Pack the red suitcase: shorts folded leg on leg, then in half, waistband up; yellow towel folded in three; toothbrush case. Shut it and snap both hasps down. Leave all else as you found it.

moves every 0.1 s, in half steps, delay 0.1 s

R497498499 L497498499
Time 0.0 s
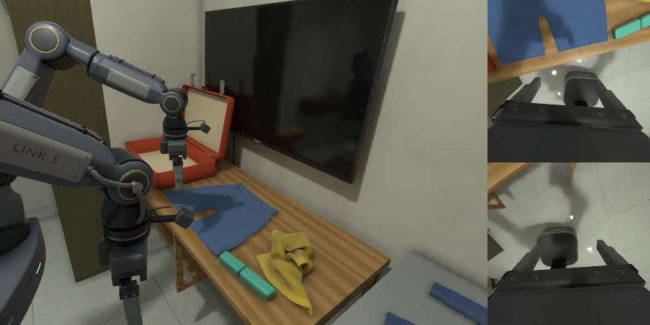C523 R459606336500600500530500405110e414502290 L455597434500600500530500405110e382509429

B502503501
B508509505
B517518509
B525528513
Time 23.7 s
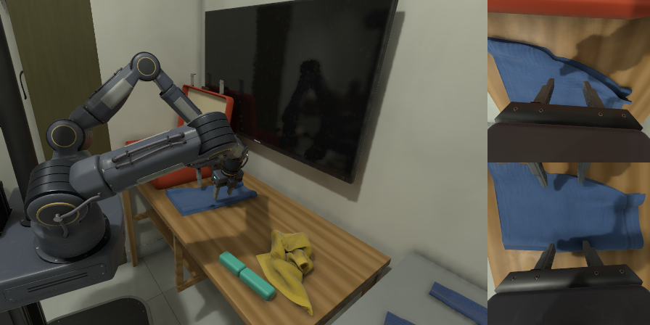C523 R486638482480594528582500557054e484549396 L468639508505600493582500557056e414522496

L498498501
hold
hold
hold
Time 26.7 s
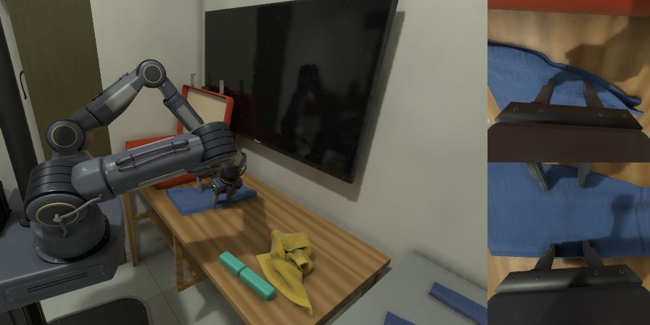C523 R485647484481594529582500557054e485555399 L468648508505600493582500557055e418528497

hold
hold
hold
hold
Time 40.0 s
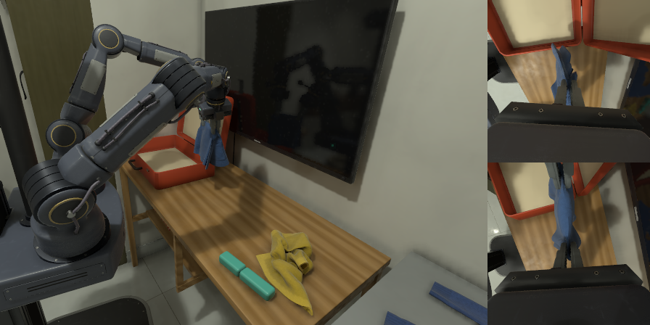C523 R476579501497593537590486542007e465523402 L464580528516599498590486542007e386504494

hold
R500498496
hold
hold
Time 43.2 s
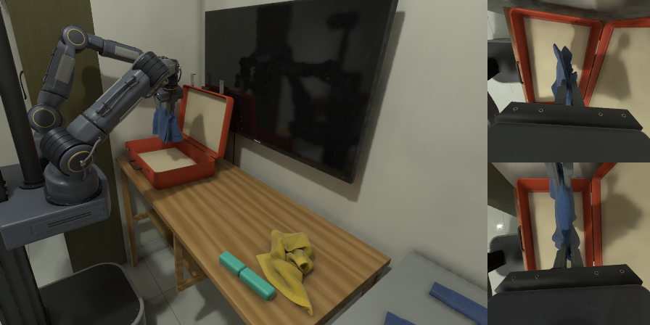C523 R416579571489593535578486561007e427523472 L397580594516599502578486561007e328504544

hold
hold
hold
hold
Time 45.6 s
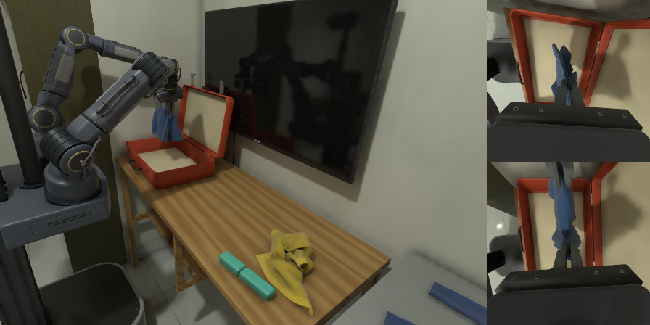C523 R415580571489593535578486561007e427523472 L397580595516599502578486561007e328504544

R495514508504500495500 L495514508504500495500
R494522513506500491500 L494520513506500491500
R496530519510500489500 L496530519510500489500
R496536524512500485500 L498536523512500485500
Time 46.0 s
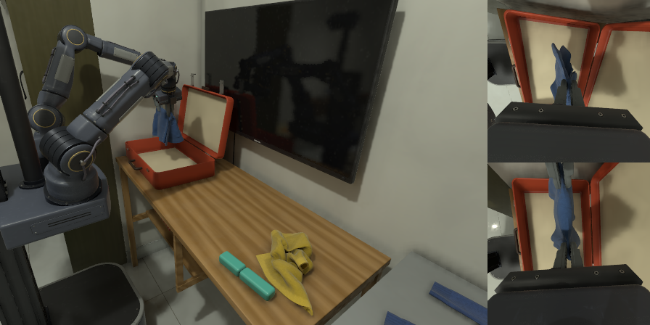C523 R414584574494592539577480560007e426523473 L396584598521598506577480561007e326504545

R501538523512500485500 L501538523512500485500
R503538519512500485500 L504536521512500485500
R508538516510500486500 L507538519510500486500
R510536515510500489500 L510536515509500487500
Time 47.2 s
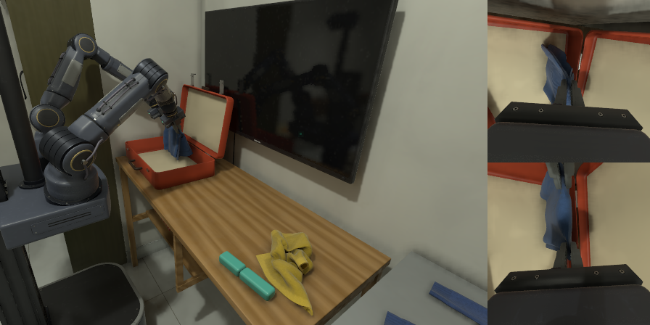C523 R422607587513583554570454555007e423529483 L404608611542588521570454554007e331511555

R502502499502500499500 L502502499502500499500
R501500497
hold
hold
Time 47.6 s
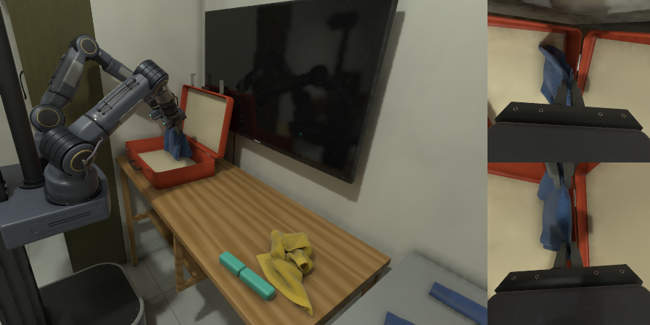C523 R423608587514583554570453554007e423529483 L404609611542588522570453554007e332512555

hold
hold
hold
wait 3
R497498495 L498498497
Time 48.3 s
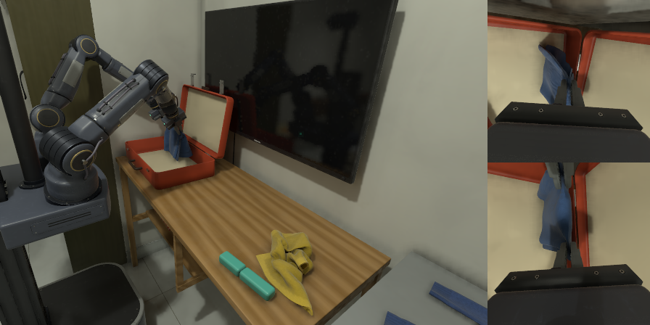C523 R423608587514583554570453554007e423529483 L404609611542588522570453554007e332512555

R493500493 L494500494
R488502489500500500500 L488502489
R483504485 L482504483498500501500
R477508479498500501500 L474508478
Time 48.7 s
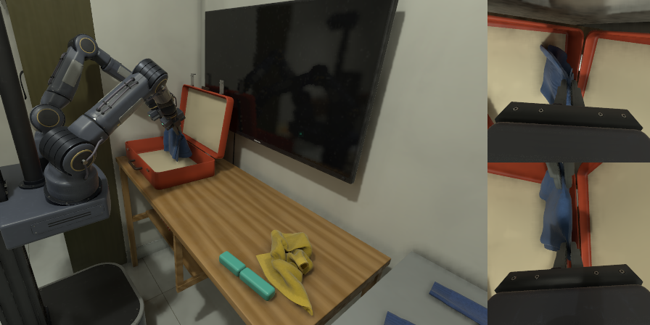C523 R420609585513583554570453554007e422528482 L402610609542588521570454554007e330511554

R472510475 L471510476498500501500
R468512473498500504500 L470512474498500504500
R467514474497500507500e502498496 L468514473497500507500
R470514474495500508500 L468514473495500508500
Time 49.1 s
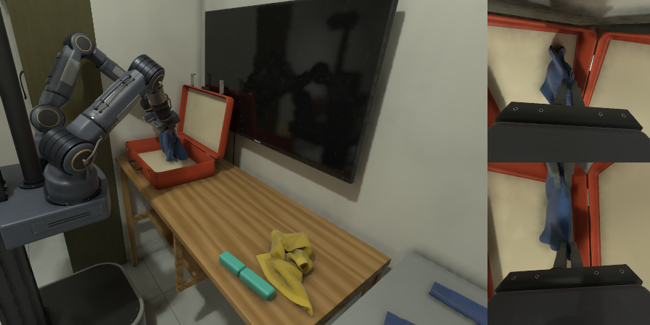C523 R414612580511584553571456555007e421526481 L396613604540590520571456555007e327509553

R468516473493500507500 L468516473494500509500
R468516473493500507500 L468518473494500509500
R471518476494500509500 L471518476494500509500
R473522477493500511500 L471522476492500510500
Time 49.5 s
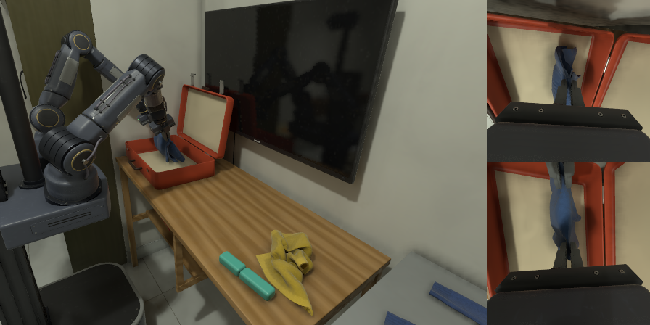C523 R407616575506587548573463557007e421526481 L389617599534593515574464557007e327508552

R473528477491500513500 L474526478490500511500
R474530478490500514500 L476530477490500514500
R474530478489500512500 L474530478490500514500
R477530479490500511500 L474530478491500513500
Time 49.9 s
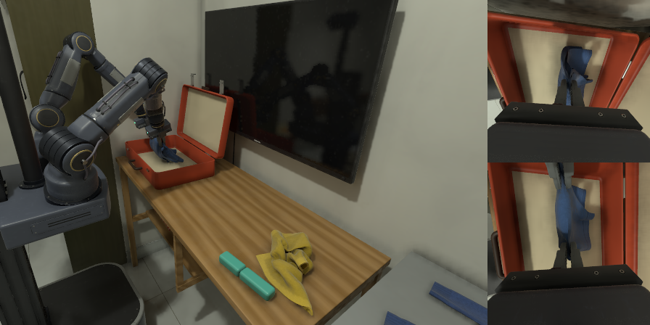C523 R402623571498591541577475559007e424529482 L383623595525596508577475559007e329509553

R477530479491500513500 L475530480491500513500
R477532479491500513500 L477530479490500511500
R477532479492500510500 L478530481492500510500
R478532481492500510500 L478532481492500510500
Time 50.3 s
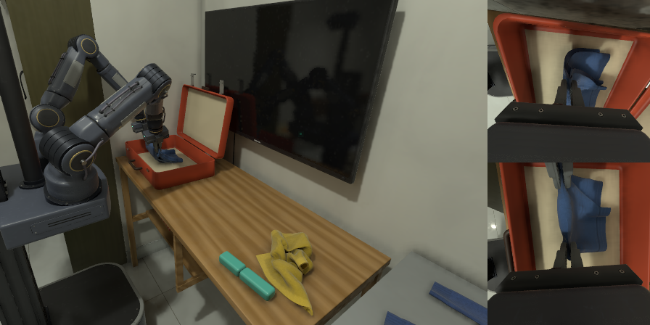C523 R397630567490593536578485561007e426533484 L378630591517599502578485561007e332512555

R478530481493500511500 L478532481493500511500
R479530482493500511500 L479532482493500511500
R479532482492500510500 L479530482492500510500
R483526485494500509500 L481526486494500509500
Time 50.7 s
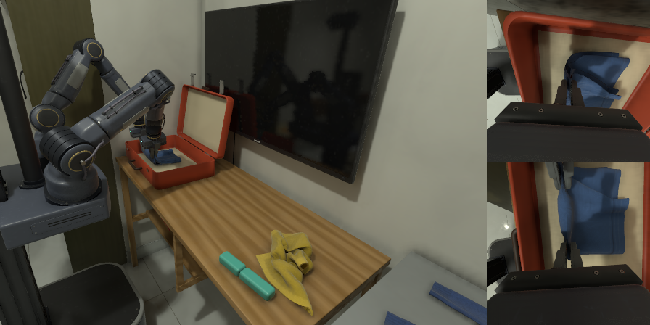C523 R393637564483594530579495561007e428538486 L374638587509599496579495561007e336515557

R487520487495498508500 L485520488495500508500
R492514491496498505500 L492512491496500505500
R494508494497500502500 L496506493
R497502495 L498502497
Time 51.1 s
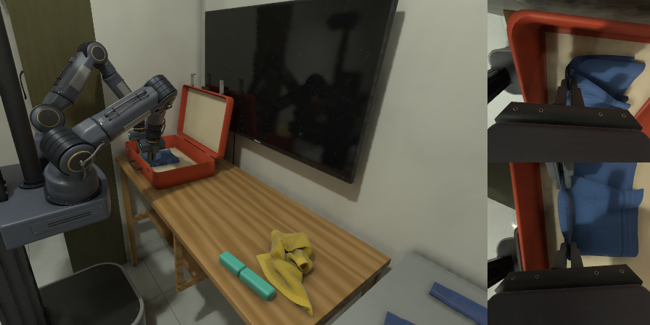C523 R390641562479594527579500562007e429541487 L372641586506600493579500561007e338517559

hold
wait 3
R499500498 L498500497
R498502497500500500509 L498502497500500500509
R497504495 L497502495
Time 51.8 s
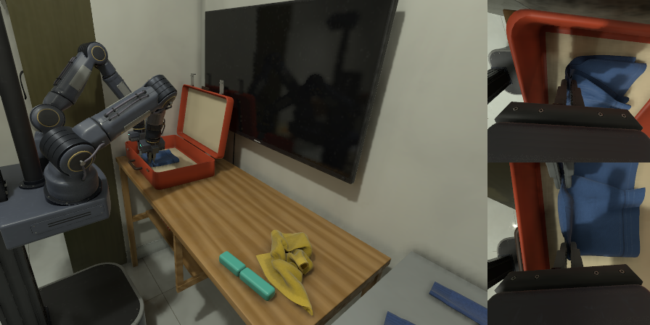C523 R390641562479594527579500561007e429541487 L372642585506600493579500561007e338517559

R496502493500500500519 L497502495500500500519
R493500493 L494500494
R493498493500500500511 L493498493500500500508
R493496493 L492494491
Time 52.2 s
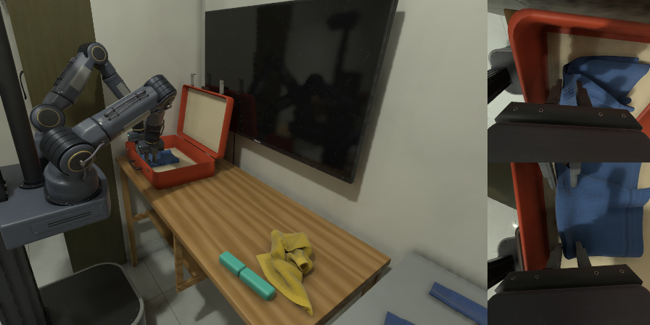C523 R389642561479594527579500561032e428541487 L371642585506600493579500561032e338517559

R492492491 L492492491
R492486491 L492486491
R494482494 L493482493
R496478498 L497480495
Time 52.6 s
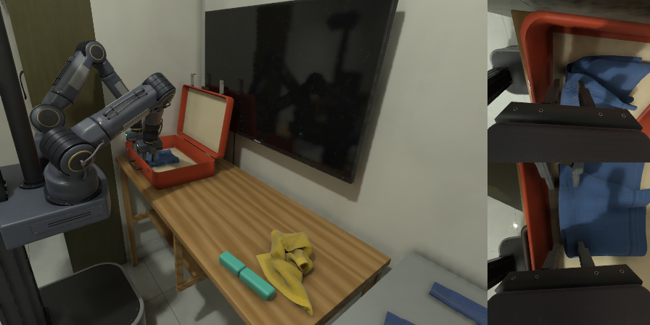C523 R388640560479594527579500561034e428538486 L369640583506600493579500561034e336515557

R499474498500500500503e507494489 L499476498501500502503
R502458496 L501462497
R506442494500500500504 L502446496500500500504
R508434490 L506434494
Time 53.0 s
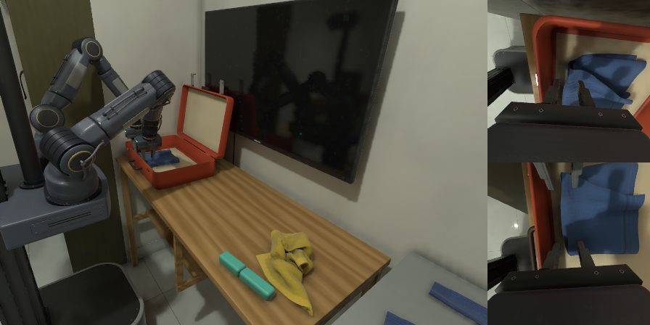C523 R388632560479594527579500561038e429535483 L369634583505600493579500561034e332511553

R516434485499500498500 L512432493
R531444471496500498500 L524442482
R546456457492500495500 L536452470
R560466441492500495503 L550462456e506488480
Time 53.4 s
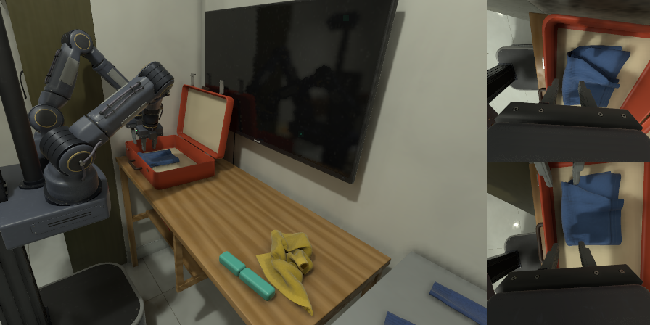C523 R393620555480595525579500561038e431528474 L373621580506600493579500561038e329506547

R571468429494500494500 L565464445e515492479
R577474423494500494500 L573472435
R579480419491500494500 L577478430500500500503
R575488420491500494500 L571484433
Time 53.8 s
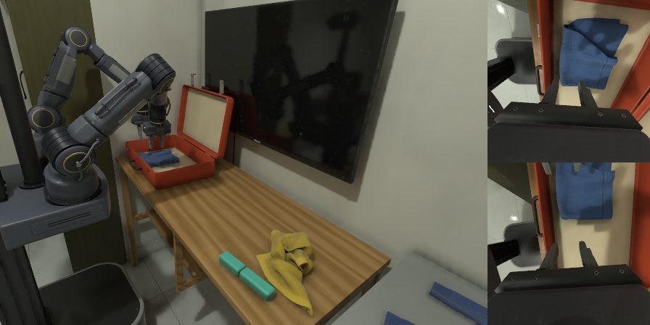C523 R409613540485597520579500561041e435522458 L387614569505600493579500561038e334504541

R572494423491498494500e518490434 L568492436
R565498428492496495503 L564496440499500498500
R563500432494496494500 L561498443496500498500
R563500432494496494500 L560500441496502498500
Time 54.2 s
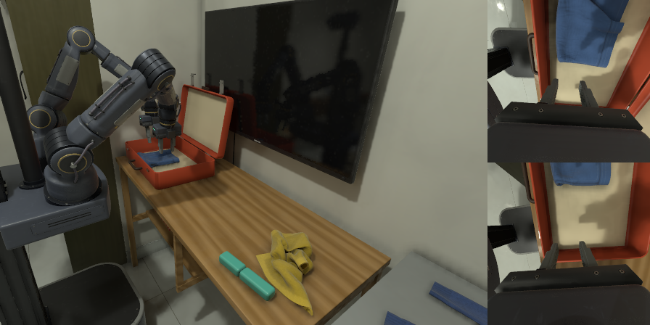C523 R424612524488598515578500563041e438519444 L402612555505600493579500561041e343505537

R561500433494494494500 L558500442498502497500
R562500430494494494500 L560500441498500497500
R564500429494494494503 L561500440498500497500
R564500429494494494500 L561500440496502498500
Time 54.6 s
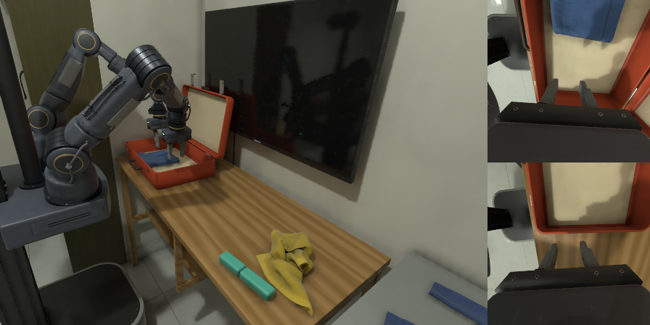C523 R438613509492599510575500566047e437517432 L415613542507599491579500561041e351508532

R563502427494494494500 L560500438496502498503
R563502427493496493500 L560502438498502497500
R561504428493496493500e498502463 L559504439498500497500
R561504428494494494500 L559504439498500497500
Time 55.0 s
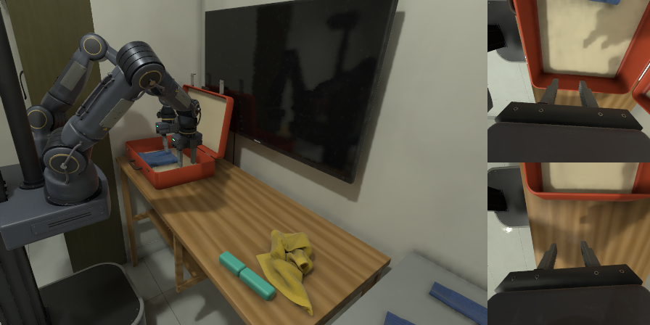C523 R452613493496600506573499569047e436516423 L429613529508599489580500560042e361512526

R561504428494494494503 L559504439498502497500
R550504440494496494500 L548504448496502498500
R539504454495498496500 L537504458
R526502467496498498500 L525502472499500498500
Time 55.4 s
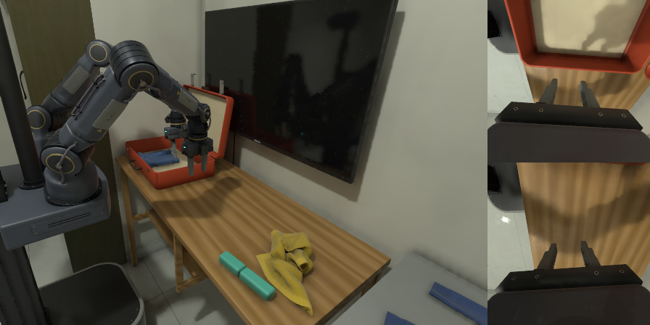C523 R464615479499600502570500572050e435517417 L441615517509599486581501559044e368517521

R515500479 L514500481
hold
L499500498499500498500
hold
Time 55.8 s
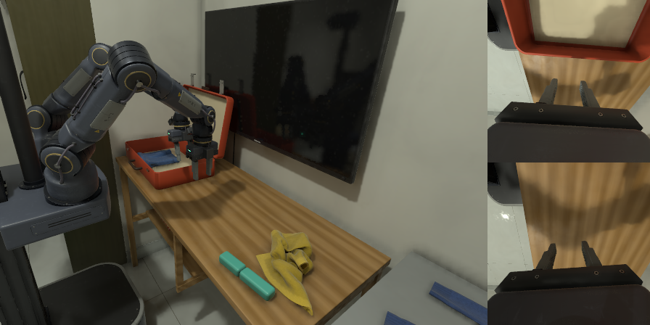C523 R468615475499600500569500572050e435517416 L444615514510599486581500559044e370518520

hold
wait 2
R497498502 L495498503
hold
R497498502
